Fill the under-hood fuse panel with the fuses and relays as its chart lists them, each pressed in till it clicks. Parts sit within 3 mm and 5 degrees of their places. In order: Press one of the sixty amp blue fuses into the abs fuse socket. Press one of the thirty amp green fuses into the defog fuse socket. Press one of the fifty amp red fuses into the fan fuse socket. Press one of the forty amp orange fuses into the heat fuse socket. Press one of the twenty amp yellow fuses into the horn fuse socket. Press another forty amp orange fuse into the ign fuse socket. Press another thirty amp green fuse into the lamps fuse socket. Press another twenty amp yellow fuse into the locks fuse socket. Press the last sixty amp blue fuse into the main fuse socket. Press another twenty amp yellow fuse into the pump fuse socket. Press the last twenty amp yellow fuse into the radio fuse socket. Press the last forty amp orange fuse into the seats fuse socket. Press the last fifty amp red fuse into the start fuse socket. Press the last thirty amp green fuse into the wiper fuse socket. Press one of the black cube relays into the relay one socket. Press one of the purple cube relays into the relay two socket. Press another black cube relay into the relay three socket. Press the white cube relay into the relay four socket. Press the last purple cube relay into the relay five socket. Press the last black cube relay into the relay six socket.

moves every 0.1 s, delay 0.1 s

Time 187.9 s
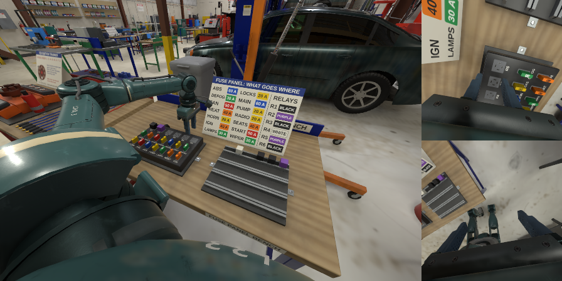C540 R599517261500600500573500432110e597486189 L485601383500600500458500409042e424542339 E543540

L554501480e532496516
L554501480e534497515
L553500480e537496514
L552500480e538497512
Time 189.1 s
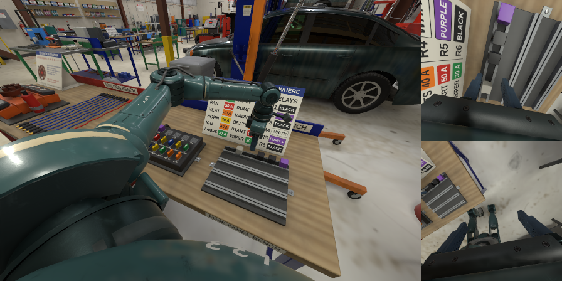C540 R599517261500600500573500432110e597486189 L549603358499600500458499409042e476540348 E543540

L518512493
L509513497
L503511499
L500508500
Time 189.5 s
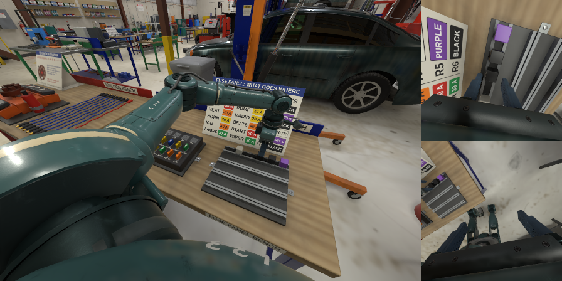C540 R599517261500600500573500432110e597486189 L554608356500600500458500409042e481542347 E543540

L500504500
L500502500
hold
hold
hold
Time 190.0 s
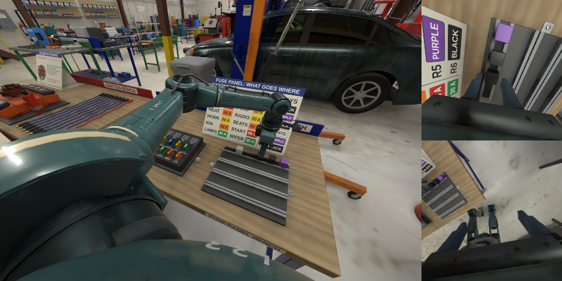C540 R599517261500600500573500432110e597486189 L555609356500600500458500409042e481543347 E543540

hold
L500506500
L499512500500500500493
L499515500
L500513501
L500508500
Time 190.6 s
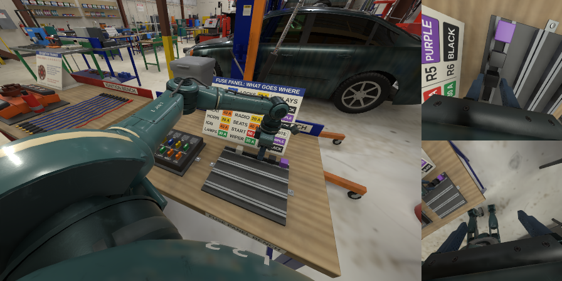C540 R599517261500600500573500432110e597486189 L554614356500600500458500409035e481546347 E543540

L500503500
hold
L500500500500500500465
hold
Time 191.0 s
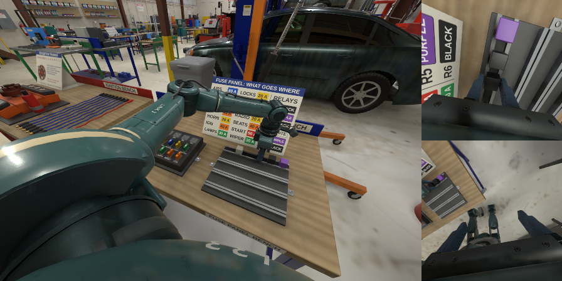C540 R599517261500600500573500432110e597486189 L554615356500600500458500409035e481546347 E543540

hold
hold
hold
hold
L500496500
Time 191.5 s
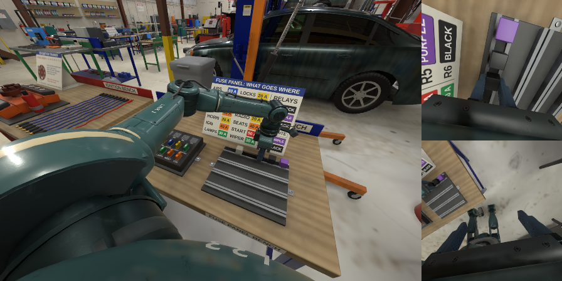C540 R599517261500600500573500432110e597486189 L554615356500600500458500409027e481546347 E543540

L500491500
L500484500
L499479501e496486500
L494475503
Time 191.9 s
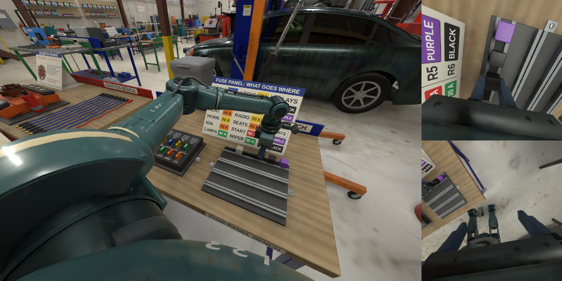C540 R599517261500600500573500432110e597486189 L554609356500600500458500409027e481543347 E543540

L488473505
L477475508
L467480512
L458487516
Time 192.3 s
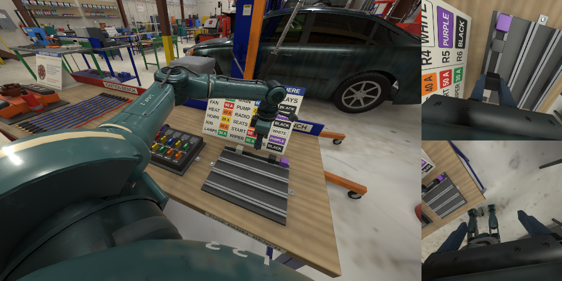C540 R599516261500600500573500432110e597486189 L545599360500600500458500409027e471538349 E543540

L452493518
L449498518e454498499
L448500518
L449500519
